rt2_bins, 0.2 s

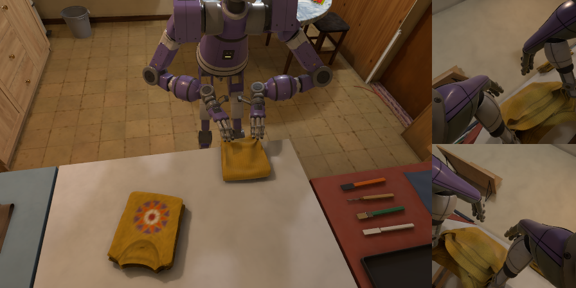R 415 -40 850, 68 20 -70, 69 13 71, 96, tips 15 -12 123, 21 106 124, 4 106 125, -12 105 122. L 413 77 850, 71 -8 -70, -69 16 -71, 96, tips 16 11 123, 21 -106 124, 4 -106 126, -13 -105 122. Base. Camera 1105 -203 1695, -61 10 -79, 10 99 5

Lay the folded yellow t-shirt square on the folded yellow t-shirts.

0 128 128 128 128 128 128 0 128 128 128 128 128 128 128 128 128 128 128 128 128 128 128 128 128 128 0 128 128 128 128 128 128 128 128 128 128 128 128 128 128 128
